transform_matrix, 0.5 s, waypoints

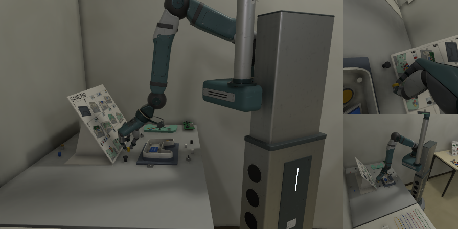R 287 457 817, 34 -1 -94, 3 100 0, 1, tips 15 34 124, 16 55 125, 6 44 66. Base. Camera -649 697 1178, 88 -42 -23, -43 -90 -1
matrix: -0.941 0.031 0.338 0.287 0.030 1.000 -0.009 0.457 -0.338 0.002 -0.941 0.817; gripper: 0.001; thumb: 0.015 0.034 0.124; index: 0.016 0.055 0.125; middle: 0.006 0.044 0.066
base: 0.000 0.000 0.000

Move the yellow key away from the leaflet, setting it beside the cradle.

matrix: -0.929 -0.161 0.334 0.182 -0.150 0.987 0.056 0.438 -0.339 0.002 -0.941 0.848; gripper: 0.000; thumb: 0.016 0.044 0.120; index: 0.017 0.046 0.122; middle: 0.006 0.044 0.063
